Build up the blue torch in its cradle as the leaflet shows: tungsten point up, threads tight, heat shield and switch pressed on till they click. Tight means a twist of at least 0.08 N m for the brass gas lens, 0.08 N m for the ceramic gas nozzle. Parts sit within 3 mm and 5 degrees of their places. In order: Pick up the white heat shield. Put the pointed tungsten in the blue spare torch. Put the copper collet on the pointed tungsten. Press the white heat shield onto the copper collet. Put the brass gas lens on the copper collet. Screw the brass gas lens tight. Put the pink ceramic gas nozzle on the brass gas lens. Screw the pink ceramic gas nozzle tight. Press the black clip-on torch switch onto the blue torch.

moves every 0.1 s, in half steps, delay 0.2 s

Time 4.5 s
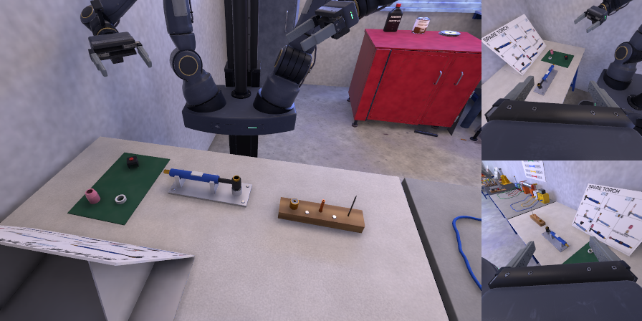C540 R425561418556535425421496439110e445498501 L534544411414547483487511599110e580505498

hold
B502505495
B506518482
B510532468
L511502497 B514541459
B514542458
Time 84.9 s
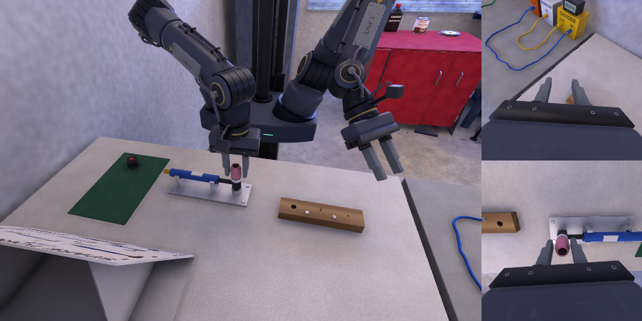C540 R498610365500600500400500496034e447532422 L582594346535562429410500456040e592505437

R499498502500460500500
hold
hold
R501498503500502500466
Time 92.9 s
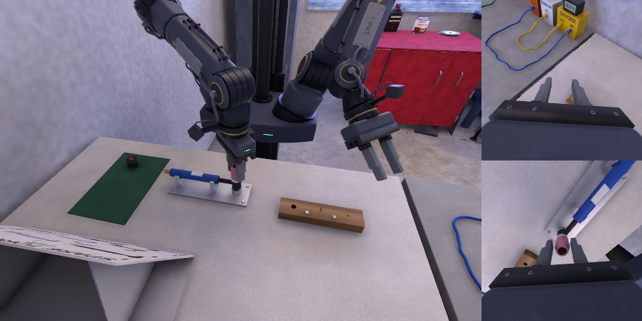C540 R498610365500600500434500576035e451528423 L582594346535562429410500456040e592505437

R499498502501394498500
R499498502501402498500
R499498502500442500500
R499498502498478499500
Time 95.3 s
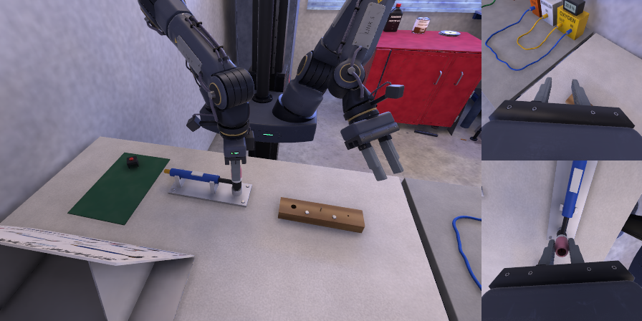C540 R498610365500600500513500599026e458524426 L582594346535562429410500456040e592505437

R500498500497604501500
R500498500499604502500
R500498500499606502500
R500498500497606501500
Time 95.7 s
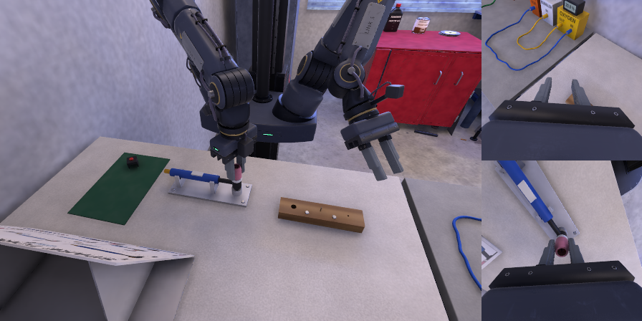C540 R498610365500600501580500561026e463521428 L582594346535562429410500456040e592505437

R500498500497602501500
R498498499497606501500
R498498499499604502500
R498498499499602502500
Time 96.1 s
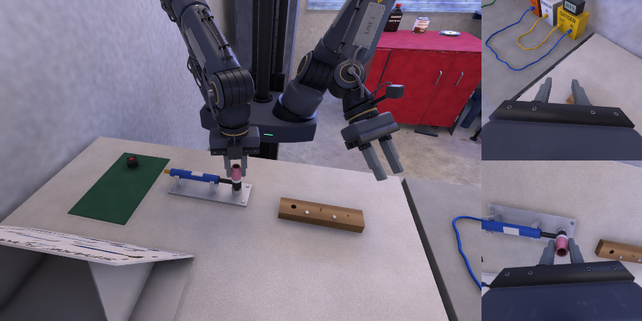C540 R498610365500600501599500484026e470519430 L582594346535562429410500456040e592505437

R500498500497602501500
R500498500497606501500
R498498499499606502500
R497498501500604500500
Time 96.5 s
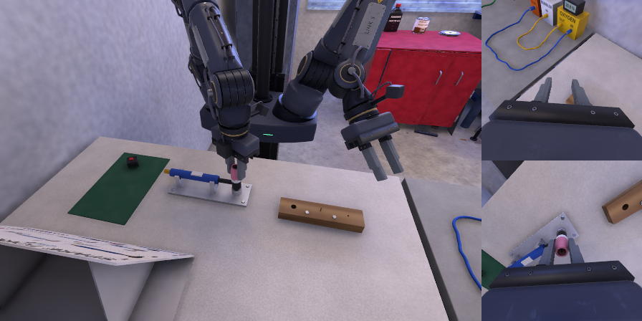C540 R498610365500600500557500418026e477517432 L582594346535562429410500456040e592505437

R499498502497602501500
R499500502497604501500
R499500502500604500500
R499500502500604500500
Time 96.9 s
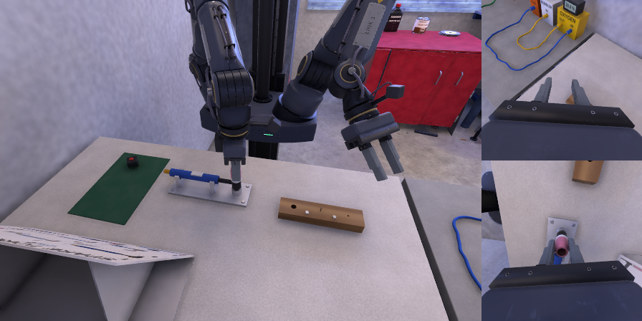C540 R498611365500600500472500404026e484517434 L582594346535562429410500456040e592505437

R498498503499604502500
R498498503499602502500
R498500503500584500500
R498500503500566500500e536510505
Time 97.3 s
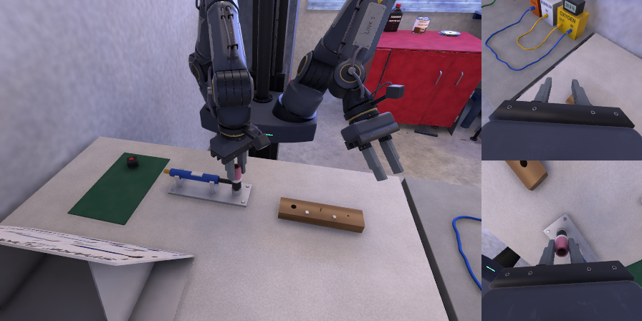C540 R498611365500600500417500444026e492518435 L582594346535562429410500456040e592505437

R498500503500560500500e564522509
R501500503500550500500e580534509
R501500503500528500500
hold
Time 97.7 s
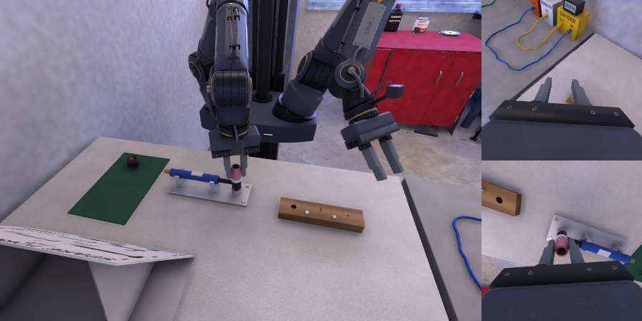C540 R498611365500600500400500490027e504522437 L582594346535562429410500456040e592505437

hold
R501500503500502500519
hold
hold
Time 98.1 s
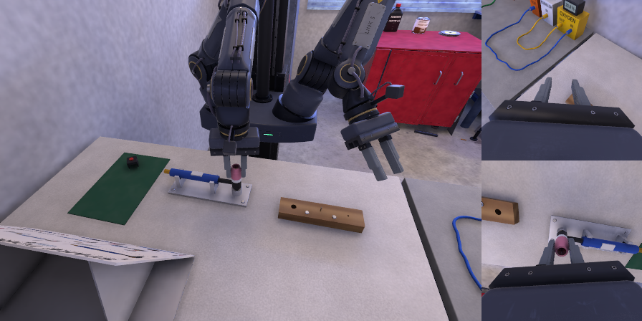C540 R498611365500600500400500497026e505523437 L582594346535562429410500456040e592505437

hold
hold
hold
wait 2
R497462501e506496510
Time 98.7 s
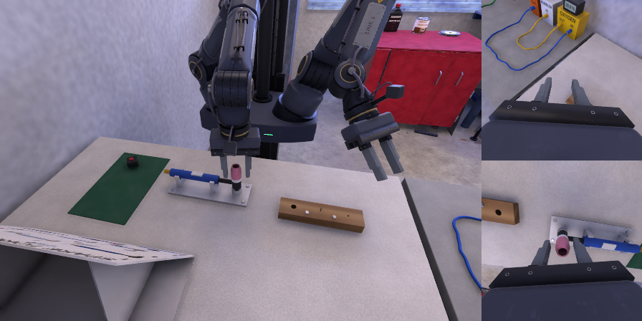C540 R498611365500600500400500498045e505523437 L582594346535562429410500456040e592505437

R494430503e507490520
R475440516494498499500e507482532
R449468524486496497500e498470540
R430488534480494495500
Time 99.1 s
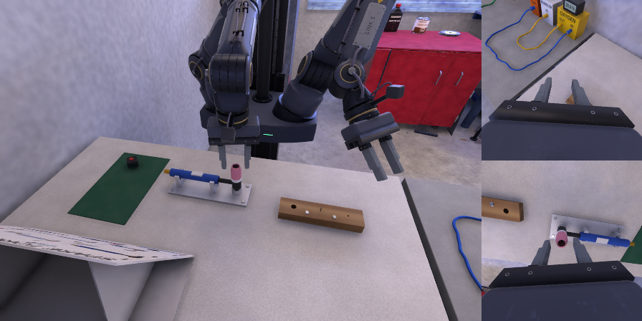C540 R496601366500600498400500497045e507521442 L582594346535562429410500456040e592505437

R415502539477492496503
R412508542474492497500
R411508544474492497504
R414506543475492495500
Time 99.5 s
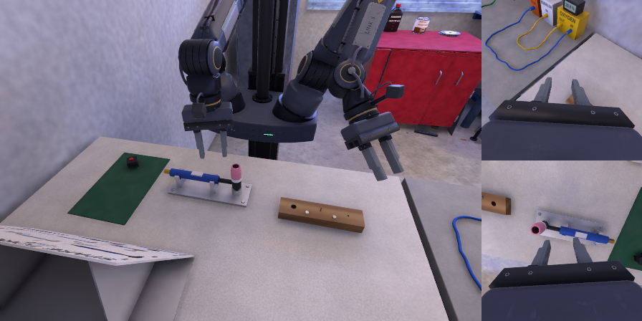C540 R479600373504598481400503492045e498510453 L582594346535562429410500456040e592505437

R412506542475492495505
R409508543475494495500
R412506542474492497500
R412506542474492497500
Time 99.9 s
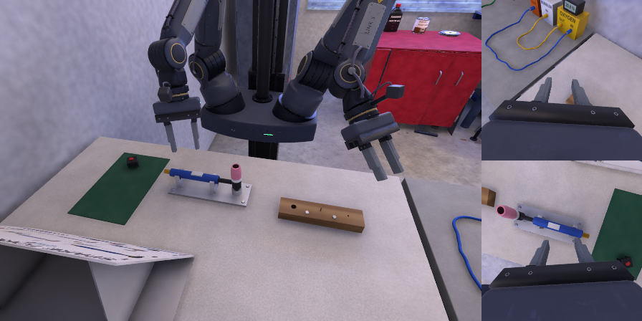C540 R459602382510592463401504485050e478501462 L582594346535562429410500456040e592505437

R415506541475492495500
R414506543475492495500
R414504543475492495504
R414504543474492497500
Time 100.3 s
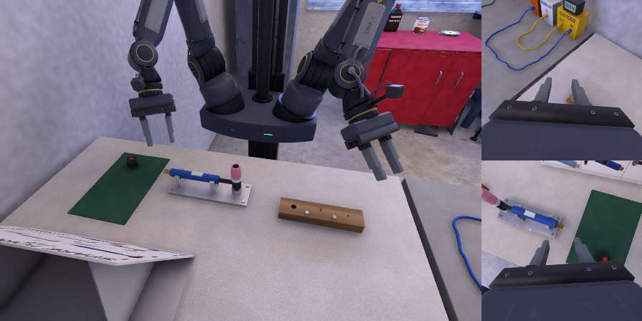C540 R440604391515583447402504479050e451500475 L582594346535562429410500456040e592505437

R412506542474492497500
R413506540474492497500
R420508535474492497500
R450526515474492497500
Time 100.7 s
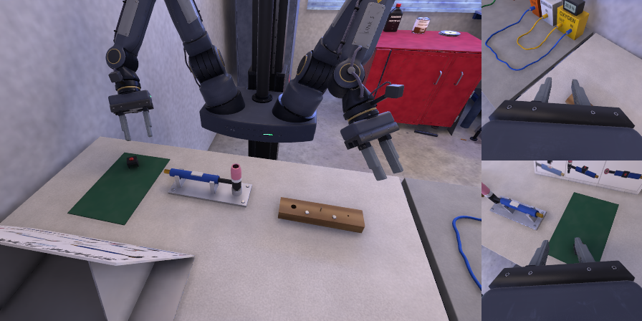C540 R421605401521571433404503472054e441502477 L582594346535562429410500456040e592505436

R479542493477492496500e462538409
R494532490485496498500e475530435
hold
R502498504
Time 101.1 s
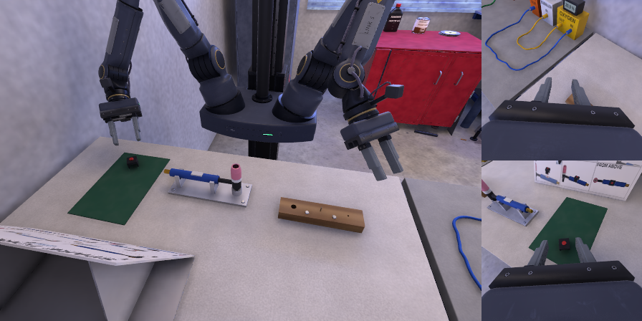C540 R414612401527559424406500467054e433509462 L581594346535562429410500456040e592505437

R501498503
hold
hold
hold
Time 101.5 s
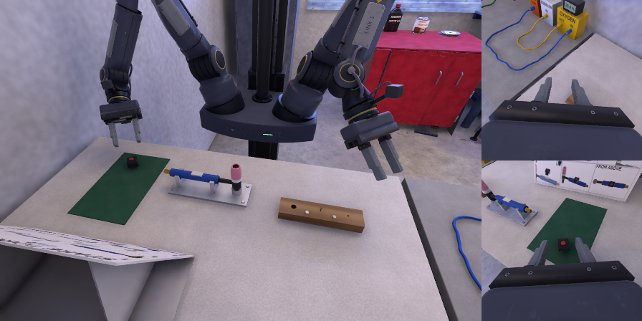C540 R414612401526558423405500467054e433509462 L582594346535562429410500456040e592505437

R502498501
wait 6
R502518492
R505534482
R506538478500502500500
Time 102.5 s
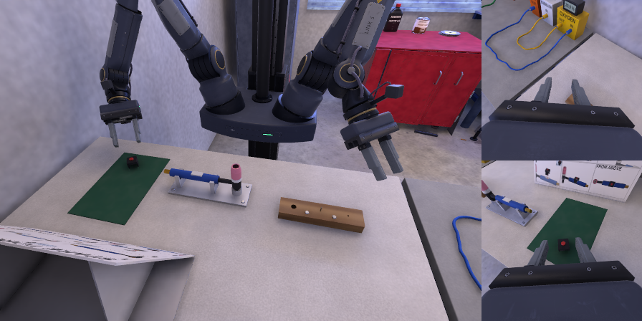C540 R414613400526558423405500467054e433510460 L582594346535562429410500456040e592505437

R505532482
R506526485
R506520490
R503510495
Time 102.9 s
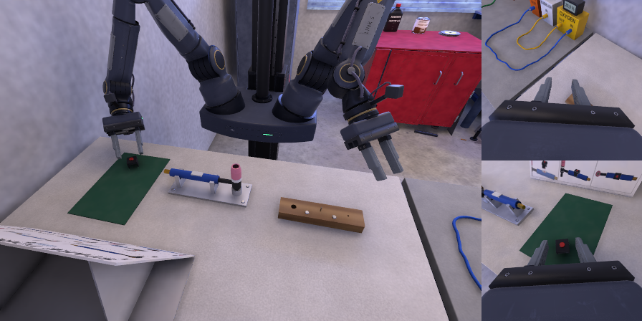C540 R415621396526559423405500468054e430515452 L582594346535562429410500456040e592505437

hold
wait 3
R501500503500500500460
R501498503500500500460
R502498501500500500460
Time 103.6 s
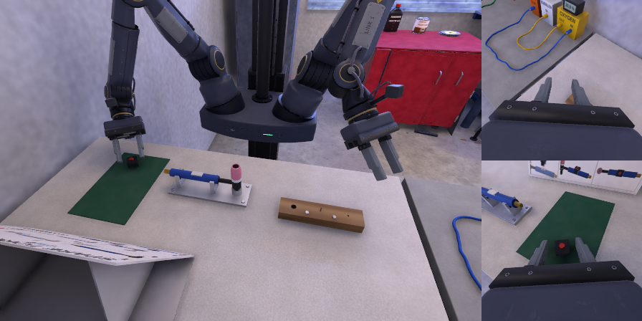C540 R416622395526559423405500468054e430516450 L582594346535562429410500456040e592505437

R502498501500500500460
R502500501500500500462
hold
hold
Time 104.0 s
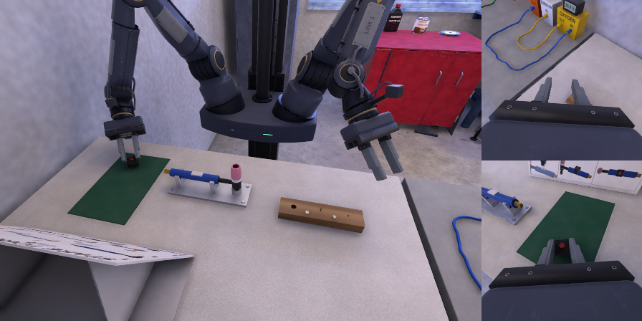C540 R416622395526559423405500468028e430516450 L582594346535562429410500456040e592505437

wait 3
R501464503
R502430501
R506422501500496500500
R514436496500490500500
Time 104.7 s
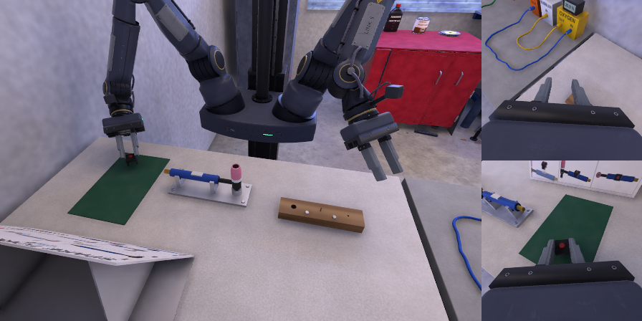C540 R416615395526559423405500468028e433511457 L582594346535562429410500456040e592505437

R528458486500482500500
R546478480500472500500
R557490477500466500500
R562496476498464499500e507508463
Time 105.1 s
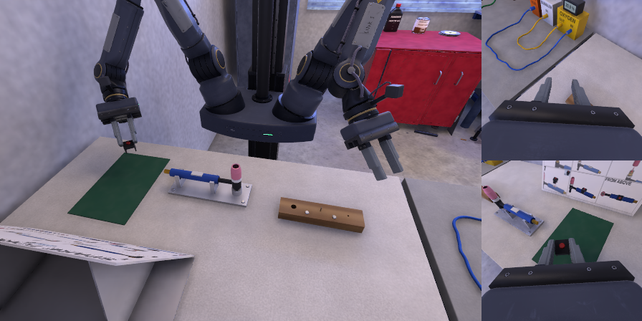C540 R422605392536559428410500456028e437507463 L582594346535562429410500456040e592505437

R561498477498464499500e509510459
R562498476500462500500
R561498477500462500500
R560498479500462500500
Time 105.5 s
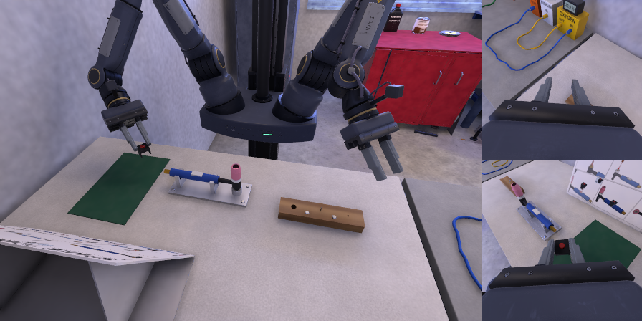C540 R435605386555559440426500433028e439509455 L582594346535562429410500456040e592505436

R560498479498462499500
R561498477498464499500
R558498478500464500500
R558498478500462500500
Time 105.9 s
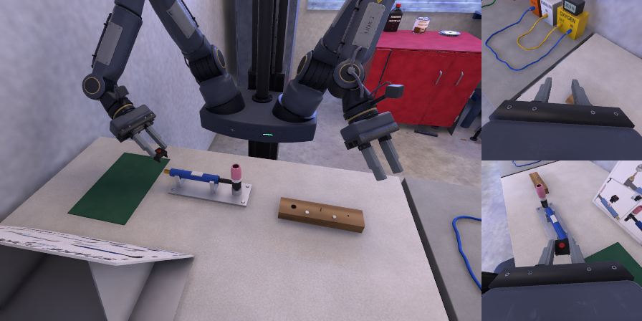C540 R449605381569559458448500414028e441512447 L582594346535562429410500456040e592505437

R558498478500462500500
R552498481498466499500
R533498491498480499500
R510498499
